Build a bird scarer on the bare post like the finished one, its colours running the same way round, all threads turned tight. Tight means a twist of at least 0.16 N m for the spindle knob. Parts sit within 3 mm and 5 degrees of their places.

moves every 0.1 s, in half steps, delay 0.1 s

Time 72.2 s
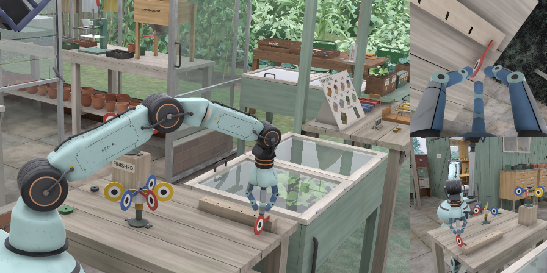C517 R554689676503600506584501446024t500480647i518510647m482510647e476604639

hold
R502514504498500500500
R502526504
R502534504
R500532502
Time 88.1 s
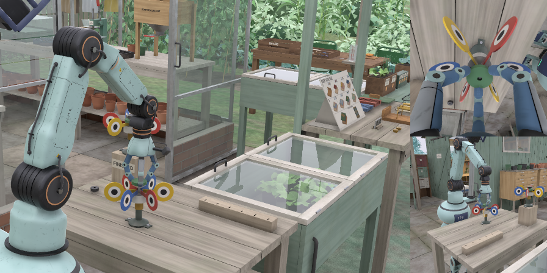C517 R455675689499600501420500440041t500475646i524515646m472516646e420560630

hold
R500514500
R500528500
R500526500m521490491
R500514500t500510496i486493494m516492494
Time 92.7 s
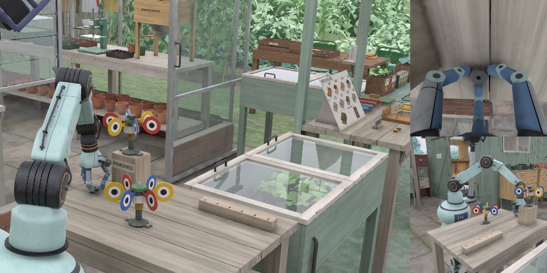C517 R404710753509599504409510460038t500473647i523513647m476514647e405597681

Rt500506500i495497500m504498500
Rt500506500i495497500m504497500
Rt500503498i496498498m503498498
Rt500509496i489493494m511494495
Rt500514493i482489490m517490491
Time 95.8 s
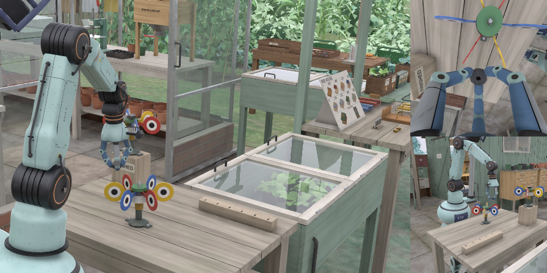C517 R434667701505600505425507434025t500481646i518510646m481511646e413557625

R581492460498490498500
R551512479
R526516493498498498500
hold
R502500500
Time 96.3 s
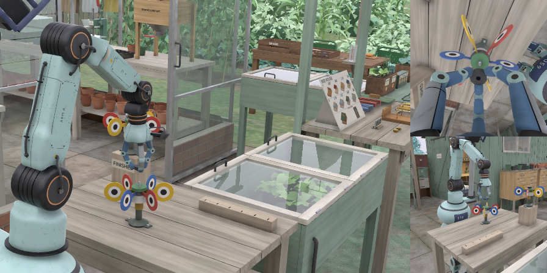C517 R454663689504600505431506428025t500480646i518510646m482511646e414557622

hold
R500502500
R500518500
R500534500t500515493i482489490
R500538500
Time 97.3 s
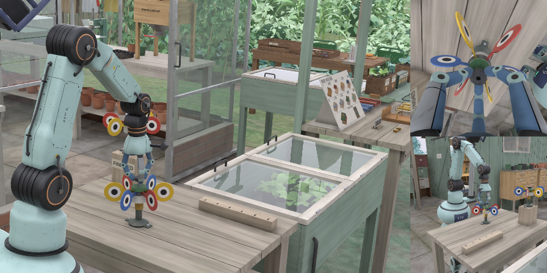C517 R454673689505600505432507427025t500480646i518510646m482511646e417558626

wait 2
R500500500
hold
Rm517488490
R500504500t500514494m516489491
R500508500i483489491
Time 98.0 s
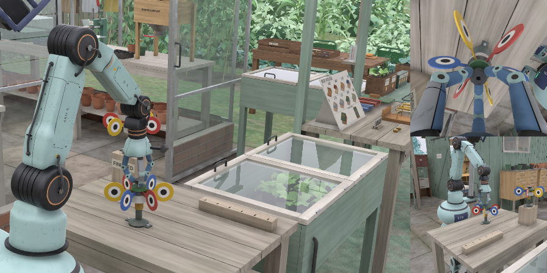C517 R454675689505600505431507428025t500480646i518510646m481511646e417558627

R500508500
R500504500500508500500i484489491m515490492
R500502500500550500500t500513494
R500504502500594500500i484490491
R500502502500616500500
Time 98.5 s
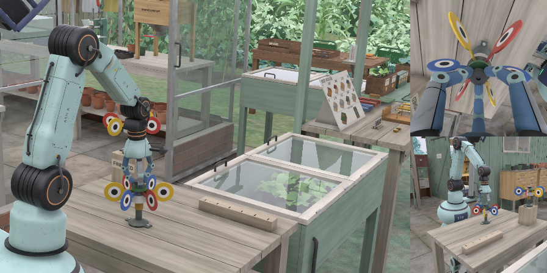C517 R454676689506600505421507439025t500480646i518510646m481511646e418559628

R500502502500622500500
R500504502500622500500
R500502502500620500500
R500502502500624500500
R500502502500620500500
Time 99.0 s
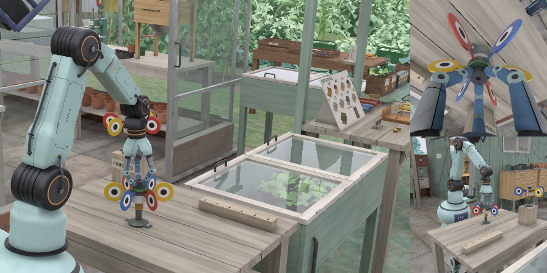C517 R454676689506600497410507542025t500480646i518510646m482511646e419560630

R502502502500622500500
R502502502500620500500
R502502502502622500500m513489492
R502502502502622500500
R502502502500622500500
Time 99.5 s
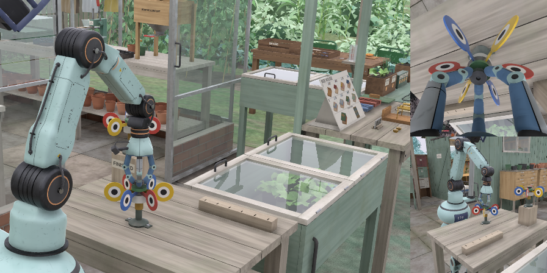C517 R454676689500600494499506600025t500480646i518509646m482511646e421561633

R502502502500622500500
R502502500500620500500
R502502500500620500500
R502502500500620500500
R502502500500622498500
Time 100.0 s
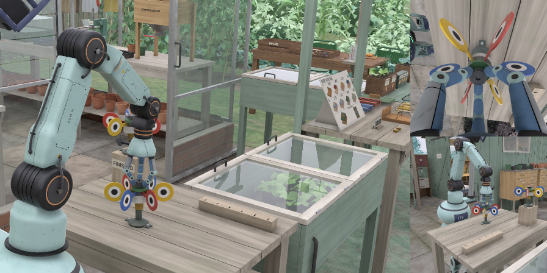C517 R454676690494600497589507545025t500480646i518509646m481510646e422561633

R502502500500620498500
R500502498502620500500i485491492
R500502498502620500500
R500502498500620500500
R500502500500620500500
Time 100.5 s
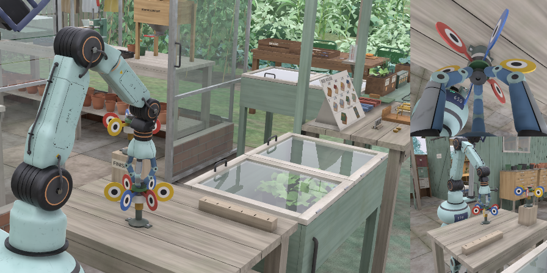C517 R454676689495600505579507439025t500480646i517510646m481510646e420560629

R500502500500620498500
R498502500498622498500
R498502500500612500500t500510496i489492495m511492495
R500502500500570500500t500503499i496497499m504497499
Rt500499500i501500500m499500500
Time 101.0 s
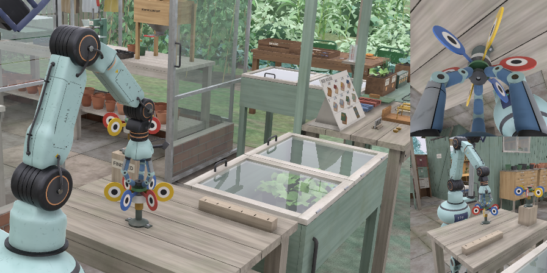C517 R454676689501600507490507401025t500480646i518510646m481510646e418559627

R500502500500504500500t500497500i502502500m497501500
Rt500495500i504503500m495502500
Rt500493500i505503500m494503500
Rt500495500m497502500
Rm500501500
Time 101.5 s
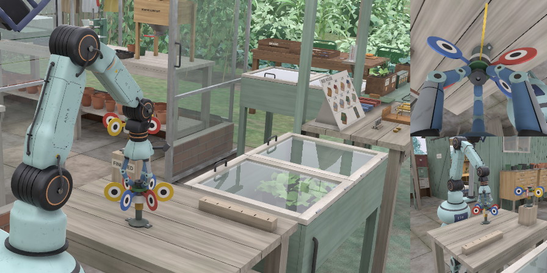C517 R454676689503600507470508405036t500474647i522513647m476513646e418559627

R500500502498500500500
R500498502492500502500
R500496504488500504500
R500498502490500504500
hold
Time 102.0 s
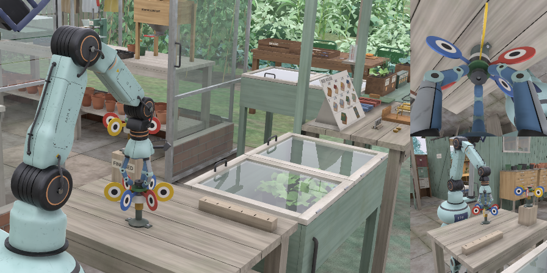C517 R454676689501600502470502405040t500472647i524514647m476514646e419559629

hold
hold
R500500502500450500500
R500500502500400500500
R500500500500382500500
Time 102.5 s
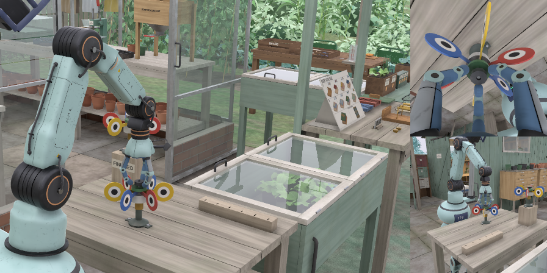C517 R454676689500600500484500401040t500472647i524514647m476514646e420560630

R500500498500380500500
R500500500500378500500
R500500500500380500500
R500500500500378500500
R500500500500380502500
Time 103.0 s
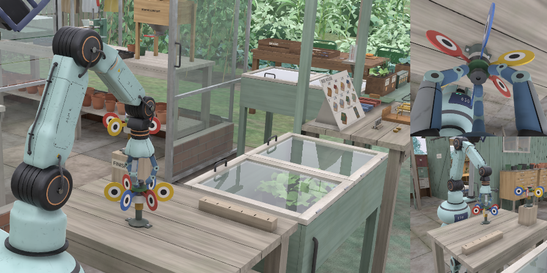C517 R454676689501600500581500442040t500472647i524514647m476514646e419560630

R500500500500378502500
R500500500500380500500
R500500500500378500500
R500500500500380500500
R500500500500378500500
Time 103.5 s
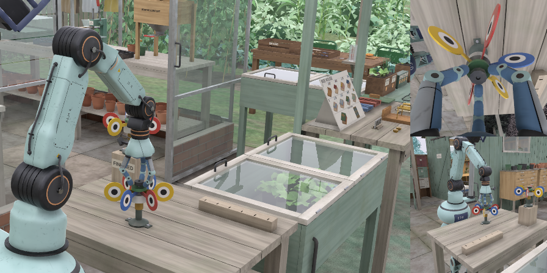C517 R454676689500600501588500548040t500472647i524514647m476514646e419560630

R500500500500378500500
R500500500500380500500
R500500500500378500500
R500500500500380500500
R500500500500380500500
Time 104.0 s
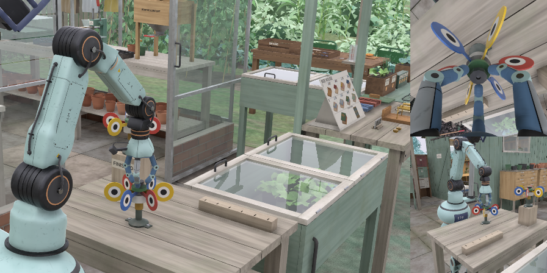C517 R454676689500600501506499600040t500472647i524514647m476514646e420560630

R500500500500380498500
R500500500500380498500
R500500500500382500500
R500500500498378500500t500505500i496498500m503498500
R500500500500378500500
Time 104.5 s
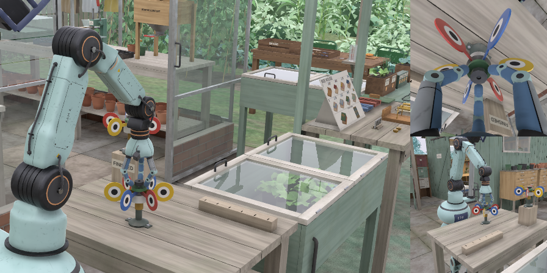C517 R454676689500600501413500549040t500472647i524514647m476514646e419560630

R500500500500380500500t500505500i496498500m504498500
R500500500500380500500t500505500i496497500m504498500
R500500500500386500500t500505500i496497500
R500500500500428500500t500505500i500499500m504498500
R500500500500482500500t500501499i498499499m500500501
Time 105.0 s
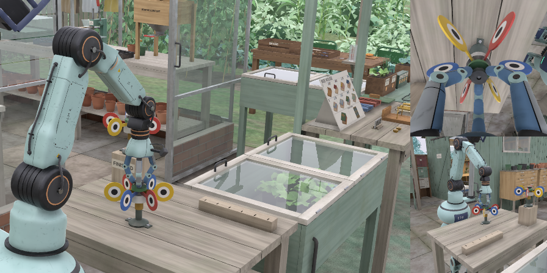C517 R454676689500600500418500443029t500479647i520512647m480511646e420560630

R498500500500546500500t500505497i492496496m507496497
R498500500500596500500t500509496i487493494m512493494
R500500500500618500500t500510496i486494494
R500500500500620500500t500511496i485494494m512492494
R500500502500622500500t500512495i484494493m513491493
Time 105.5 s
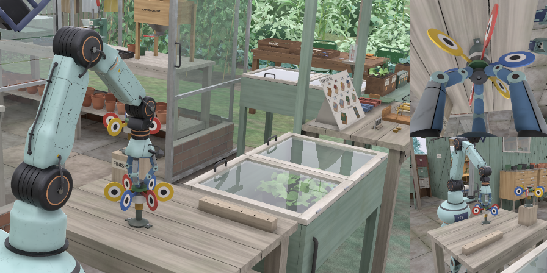C517 R454676689500600501403500476025t500480646i519510646m482511646e420560630

R500500502500622500500t500513494i482493491m515490491
R498500502500622500500
R500500502500620500500
R500500502500622500500i482494492m514490492
R500498502500622500500
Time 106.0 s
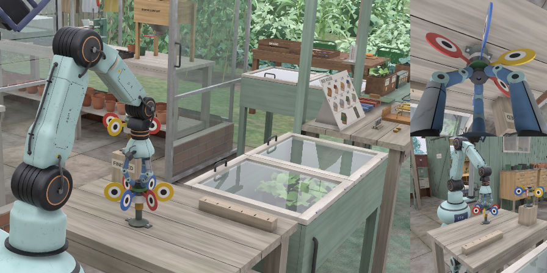C517 R454676689500600500437500577025t500481646i519509646m482511646e420560630

R500498502500622500500
R500500504500620498500
R502500502500620498500
R502498502502620500500
R502500502502622500500
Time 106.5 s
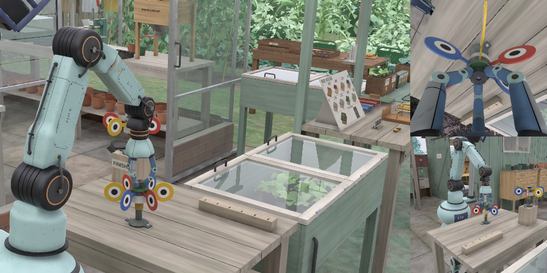C517 R454676689500600500542500591025t500480646i518510646m482510646e420560630

R502500502500620500500
R502498502500622500500
R502500500500620498500
R502500500500620498500
R502500500500622500500
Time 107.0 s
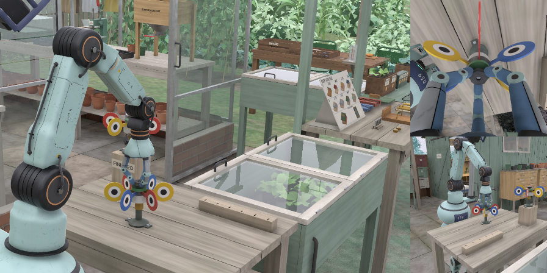C517 R454676689500600500600500502025t500480646i517510646m481510646e420560630

R502500498500620500500m516491491
R502500498500620498500
R500500498500620498500
R500498498500620500500
R500500498500622500500
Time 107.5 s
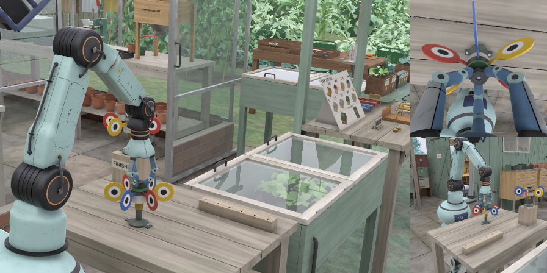C517 R454676690500600500545500411025t500481646i517510646m481510646e420560631

R500500500500614500500t500509496i487495495m513493494
R498498500500572500500t500503499i496498499m504497499
R498498500500526500500t500499500i501500500m499500500
Rt500497500i502502500m497501500
R500500500t500495499i503503499m496502499
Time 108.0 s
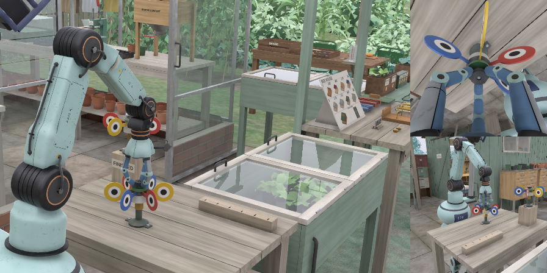C517 R454676689500600500470500405027t500480647i519510647m481511647e420560630

Rt500493500i505504499m494503500
Rt500495500m497502500
Ri502501500
hold
hold
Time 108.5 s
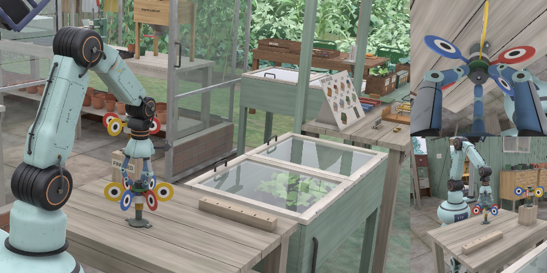C517 R454676689500600500470500404040t500472646i524514646m476514646e420560630

R500500500500450500500
R500500500500400500500
R500500500500382500500
R500500500500382500500
R500500500500380500500
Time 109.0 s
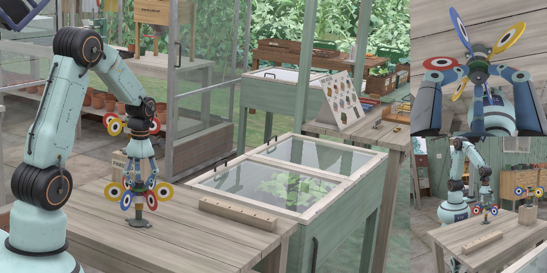C517 R454676689500600500538500407039t500472646i524514646m476514646e420560630

R500500500500378500500
R500500500500378500500
R500500500500378500500
R500500500500382500500
R500500500500380500500
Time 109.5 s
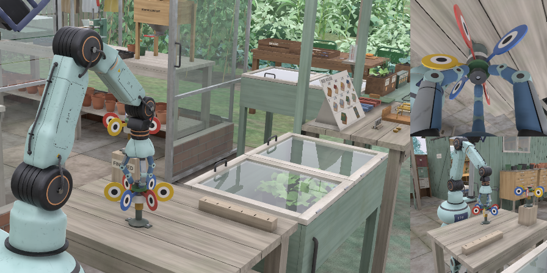C517 R454676689501600501600499494039t500472646i524514646m476514646e420560630

R500500500500380500500
R500500500498378500500
R500500500498380500500
R500500500500380502500
R500500500500380502500
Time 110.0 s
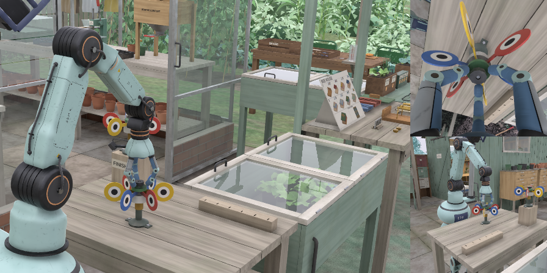C517 R454676689500600500549499587039t500472646i524514646m476514646e420560630

R500500500500380500500
R500500500500380500500
R500500500500378500500
R500500500500378500500
R500500500500380500500
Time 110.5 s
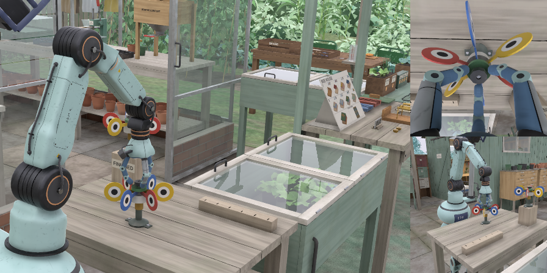C517 R454676689500600501443499582039t500472646i524514646m476514646e420560630

R500500500500378500500
R500500500500380500500t500504500i497498500m503498500
R500500500500378500500
R500500500500380500500t500504500i496498500m503498500
R500500500500380500500t500504500i496498500m504498500
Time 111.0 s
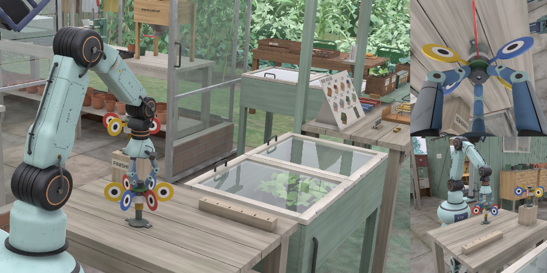C517 R454676689500600500401500484033t500476646i522513646m478512646e420560630

R500500500500388500500t500504500
R500500500500428500500t500504500i501500500m504498500
R500500500500482500500t500499500i500499500m500501500
R500500500500546500500t500504498i494496497m506498497
R500500498500596500500t500508496i488493495m511495495
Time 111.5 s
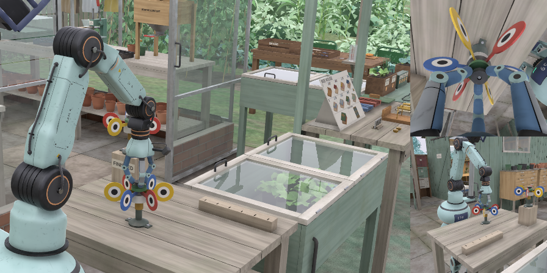C517 R454676690500600500427500432029t500478647i520511646m480511646e420560631

R500500500500616498500t500508497i490495496m509494496
R498500500500620498500t500508497i489496496m509493496
R498500500502622500500t500509497i487495495m511492495
R500500500502622500500t500511495i485494493m512492494
R500500500500622500500t500512495i484494493m513491493
